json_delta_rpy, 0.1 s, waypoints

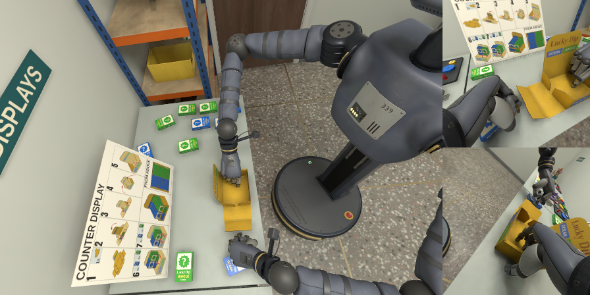R 488 -110 16, 1 1 -100, 33 94 1, 38, tips 15 10 125, 15 83 126, 6 44 74, -10 40 66, -22 39 59. L 571 102 37, -19 -49 -85, -91 41 -3, 0, tips 21 -44 80, 17 -47 124, 6 -43 74, -10 -40 67, -22 -39 60. Base. Camera 590 194 829, -11 -49 -87, -91 39 -11

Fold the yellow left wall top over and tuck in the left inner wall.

{"right": {"position": {"x": -0.2, "y": -1.2, "z": -6.4}, "rotation": {"roll": -0.2, "pitch": 0.4, "yaw": 0.0}, "grip": 0.42, "thumb": {"thumb_x": -0.3, "thumb_y": 0.9, "thumb_z": -0.7}, "index": {"index_x": 0.9, "index_y": 4.4, "index_z": -0.5}, "middle": {"middle_x": 0.0, "middle_y": -0.7, "middle_z": -0.2}, "ring": {"ring_x": 0.0, "ring_y": -0.1, "ring_z": -0.1}, "little": {"little_x": 0.6, "little_y": -0.4, "little_z": -0.4}}, "left": {"position": {"x": 0.8, "y": 0.7, "z": -3.1}, "rotation": {"roll": -0.2, "pitch": 0.0, "yaw": 0.0}, "thumb": {"thumb_x": 0.7, "thumb_y": -0.5, "thumb_z": 0.3}, "index": {"index_x": -0.4, "index_y": -1.1, "index_z": 0.7}, "middle": {"middle_x": -0.4, "middle_y": -0.3, "middle_z": 0.0}, "ring": {"ring_x": 0.2, "ring_y": 0.2, "ring_z": 0.8}, "little": {"little_x": -0.2, "little_y": 0.4, "little_z": 0.8}}}
